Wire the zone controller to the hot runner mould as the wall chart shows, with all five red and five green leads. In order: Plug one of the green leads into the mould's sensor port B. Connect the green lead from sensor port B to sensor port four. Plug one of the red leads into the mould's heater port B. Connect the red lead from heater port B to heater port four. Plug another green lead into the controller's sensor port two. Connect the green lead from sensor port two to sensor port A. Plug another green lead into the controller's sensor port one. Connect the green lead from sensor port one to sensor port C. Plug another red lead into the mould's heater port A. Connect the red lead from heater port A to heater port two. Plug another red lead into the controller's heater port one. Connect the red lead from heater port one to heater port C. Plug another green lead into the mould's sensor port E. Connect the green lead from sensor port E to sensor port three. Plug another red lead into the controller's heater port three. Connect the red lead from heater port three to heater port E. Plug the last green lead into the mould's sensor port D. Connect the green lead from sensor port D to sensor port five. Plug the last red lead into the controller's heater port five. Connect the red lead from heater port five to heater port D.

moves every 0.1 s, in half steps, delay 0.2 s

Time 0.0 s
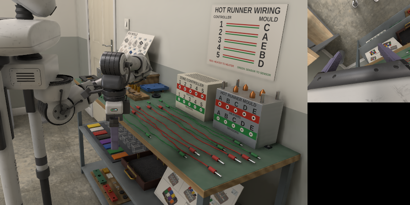C519 R472593434500600500487500599110e486555522

hold
R500496500
R500484500e500484500
R500468500e500466500
R500452500e500454500
R500444500e498450499
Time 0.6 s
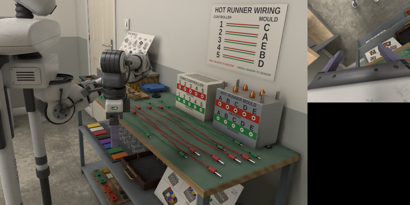C519 R472590434500600500487500599110e486551522

R500450500e498454499
R500458500e500458500
R500460500e500460500
R500460500e500460500
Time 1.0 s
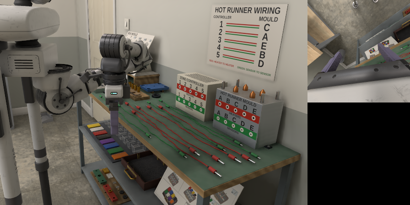C519 R472579434500600500487500599110e485542522

R500460500e500462500
R500462500e500462500
R500464500e500464500
R500474500e502468501
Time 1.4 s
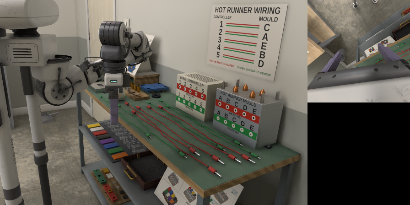C519 R472571434500600500487500599110e485534522

Re502480501
hold
hold
hold
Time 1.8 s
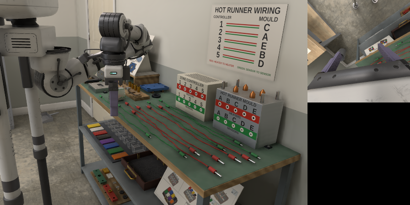C519 R472568434500600500487500599110e486529522

hold
B500500501
B497498510
B493494525
B488489541
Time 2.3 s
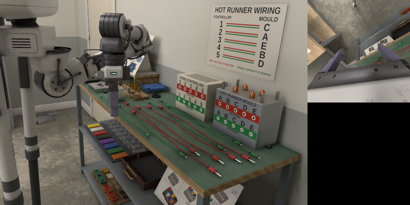C519 R472568435500600500487500599110e485529523

B485485555
B482483564
B481481570
B481481570
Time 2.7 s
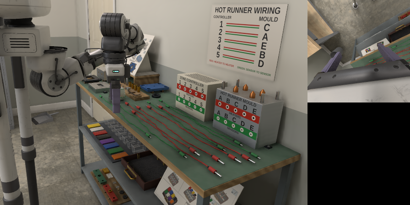C519 R471568444500600500475500597110e470529535

B482483565
B484486556
B488489543
B493493528
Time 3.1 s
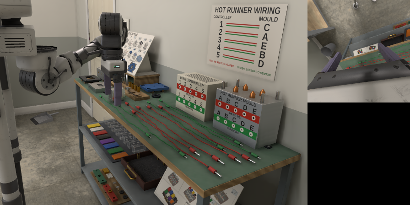C519 R466568458500600500457500590110e449529547

hold
hold
hold
hold
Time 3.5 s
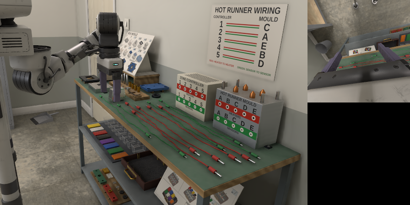C519 R464568463500600500450500587110e443529549

hold
E490502
E465507
E435513
E416517
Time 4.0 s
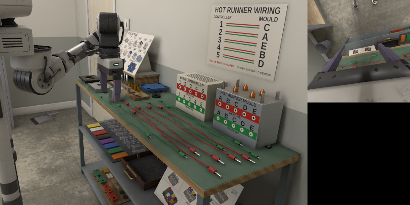C519 R464568463500600500451500587110e444529549

E420516
E445511
hold
hold
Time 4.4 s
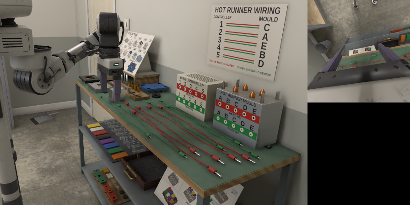C519 R464568463500600500451500587110e444529549

hold
hold
hold
hold
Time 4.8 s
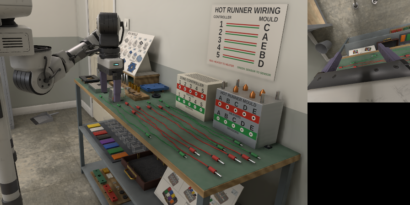C519 R464568463500600500451500587110e444529549

R509504504498494499460
R522506508498488496460
R537510513496480492460
R551514518494472488500
R568520525489464485460
R583524531484456484460
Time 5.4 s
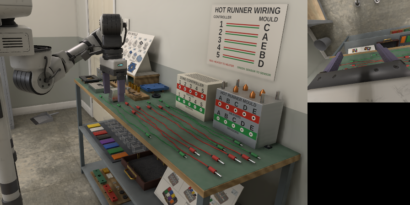C519 R470569465504600498442504581087e441531551

R594528536483448483460
R604528540478444482460
R607528542475444483465
R609530544473442483500
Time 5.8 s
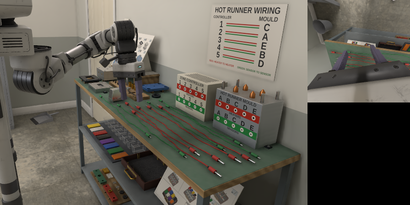C519 R487574471517598490420519557053e436537556

R607530542471442485500
R607530542469444486500
R607530542466446486500
R607532542465448488500
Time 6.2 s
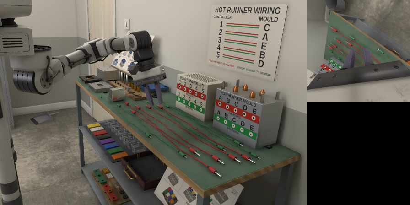C519 R510580480532593481408535515025e433546559

R606534540461448490500
R606536540460450492500
R606538540457452492500
R605540538457454492500
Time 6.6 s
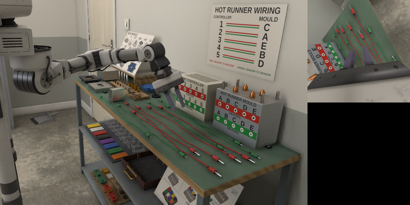C519 R532587488547584472413540471025e435559559

R603544535456454494500
R599548532453456494500
R595552527452460496500
R588556524453466497500
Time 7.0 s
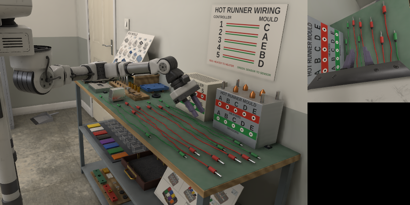C519 R553595496560572465430527434025e439573556

R576554516462472498500
R562552512471478499500
R547544506482488497500
R535540502
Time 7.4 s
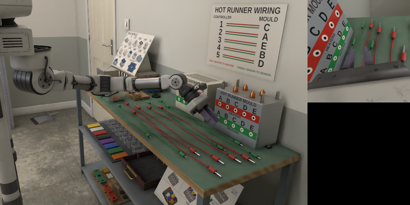C519 R570606501569560460447504415025e444585549

R524530497
R516520499
R507510497
hold
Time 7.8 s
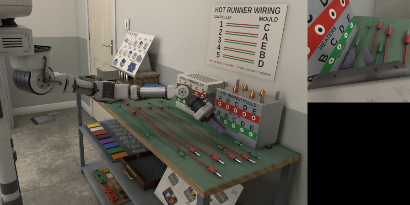C519 R577614501571557459450500413025e448589545

hold
hold
hold
R509502497
R521506490
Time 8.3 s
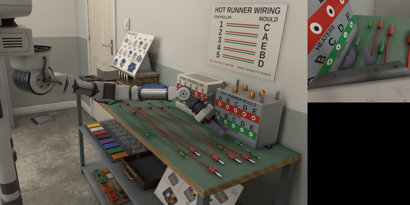C519 R578614501571557459450500413025e448589545

R536512483
R544518479
R544522479502498501500
R537522482
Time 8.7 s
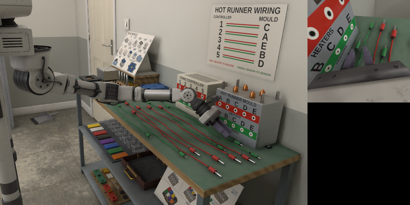C519 R584617498571557459450500413025e454588540

R528520488
R517520493
R507514497
R503508499
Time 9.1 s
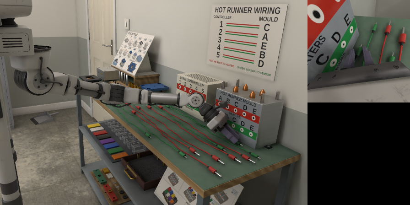C519 R590621495571558460451500413025e459589535

hold
R500508500
hold
R501508498500500500475
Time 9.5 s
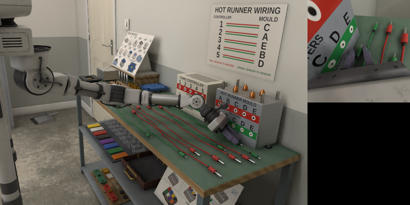C519 R591621495571557460451500413025e459589534

hold
hold
hold
hold
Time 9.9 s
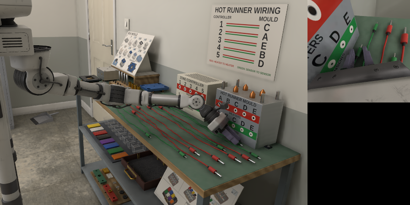C519 R591621495572557459451500413014e459589534

hold
hold
R501508503
hold
hold
R501508503502500501510
R501508503502500501508
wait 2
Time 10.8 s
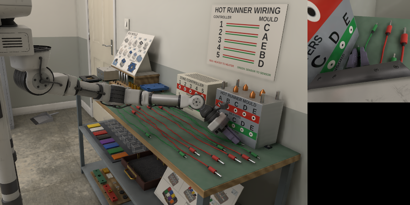C519 R591621495572557459450500413011e459589534

hold
hold
R498508499
hold
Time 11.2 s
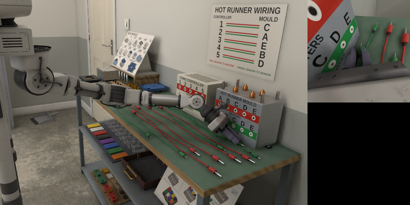C519 R591621495572557460451500413018e459589534

hold
R497500501
R491492503
R480480511
R467470519
R461470521
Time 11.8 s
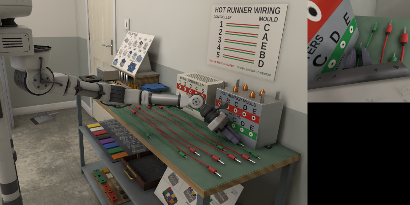C519 R590621495571557460451500413019e458588536

R461476521499500502500
R469484517
R479490512
R489496505500500500500
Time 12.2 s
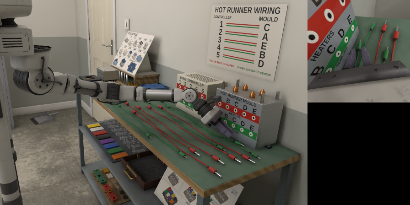C519 R582615500571557460451500413019e451588543

hold
hold
hold
hold
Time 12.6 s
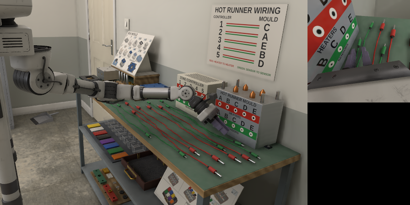C519 R580614501571557460451500413019e450588544

R508504496
R517508490
R530514482
R536518479
R536522479
R531524483
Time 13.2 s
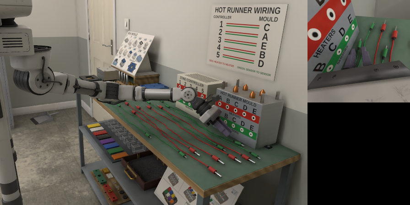C519 R584616498571557460451500413019e455588540

R522522486
R513518492
R507512497
R503508499
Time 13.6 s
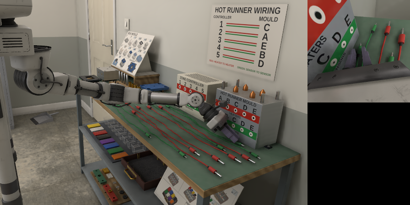C519 R590621495571557460451500413019e459588535

hold
hold
R500506500500500500481
hold
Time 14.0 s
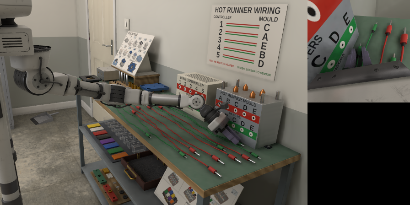C519 R591621495571557460451500413019e459589535

hold
R502506501502500501500
hold
hold
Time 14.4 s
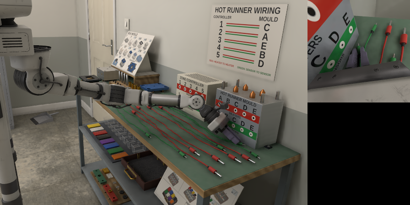C519 R591621494572557459451500413011e459589534

R500506500502500501508
hold
hold
R502506501500500500500
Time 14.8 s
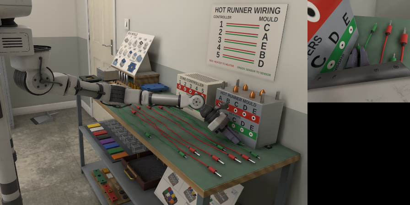C519 R591621494571557460451500413011e460589534

R500506500
hold
hold
R497498501
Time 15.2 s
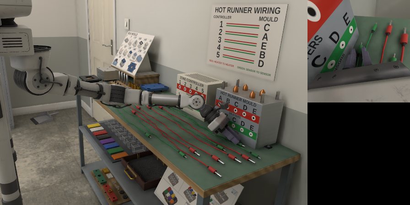C519 R591621495572557459451500413019e459589534

R492490504
R480478511
R469470517
R462470523
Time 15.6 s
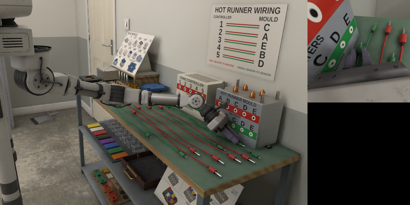C519 R589619495571557460451500413019e458588537

R462476523e465504529
R469484517
R478490511
R489496505
